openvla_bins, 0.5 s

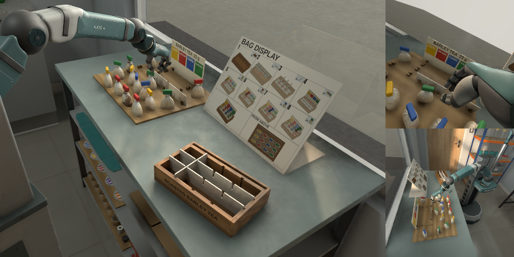R -140 -228 1235, -19 61 77, 83 -31 46, 18, tips 15 30 124, 21 63 125, 4 64 125. Base. Camera 642, 5 -82 -57

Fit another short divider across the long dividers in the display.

148 123 164 134 131 124 48 128 128 128 128 128 128 128 128 128 128 128 128
